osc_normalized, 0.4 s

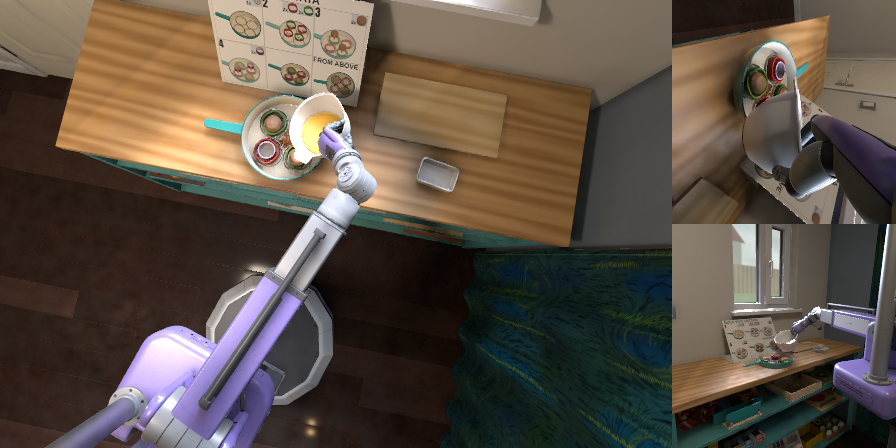R 779 32 170, 77 -4 -64, -15 96 -25, 0, tips 15 40 121, 20 53 120, 4 53 123, -14 55 120, -28 50 106. Base. Camera 501 -97 1105, 7 4 -100, 47 -88 0

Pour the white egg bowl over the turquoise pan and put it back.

[-0.040, 0.085, 0.048, -0.211, -0.095, -0.001, 0.99, 0.000, 0.000, 0.000, 0.000, 0.000, 0.000, 0.000, 0.000, 0.000, 0.000, 0.000, 0.000, 0.000, 0.000, 0.000, 0.000, 0.000, 0.000]
